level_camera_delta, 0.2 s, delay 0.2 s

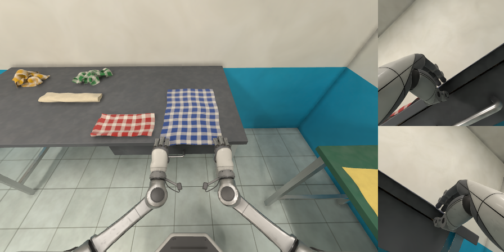R 130 592 414, -2 48 88, -1 -88 48, 23, tips 15 32 134, 25 70 136, 6 70 135, -11 68 132. L -109 592 410, -2 48 88, 1 88 -48, 22, tips 15 -32 134, 25 -71 136, 7 -70 136, -11 -68 131. Base. Head 0 48. Camera 1387, 0 74 67, 100 0 0

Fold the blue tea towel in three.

R500493497501500500486t501505500i500490499m500492500r499493500 L500493497501500500485t501494500i500509499m499510500r500507500 B500500500 E499500
